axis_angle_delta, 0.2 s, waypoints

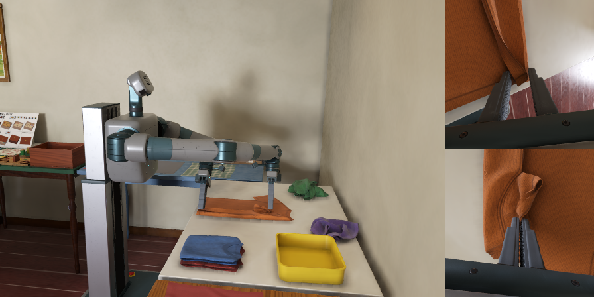R 701 3 815, 0 -34 -94, 0 94 -34, 3. L 380 -50 810, 0 -57 -82, 1 -82 57, 30. Base. Camera 688 -1675 1472, -13 97 -22, 99 13 2

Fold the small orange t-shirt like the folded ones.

right position: 0.0 0.1 0.0; rotation: -0.51 -0.79 -0.34 0.1; gripper: 3.6
left position: 0.0 0.1 0.1; rotation: -0.69 0.73 -0.01 0.1; gripper: 3.6
base: 0.0 0.0 0.0
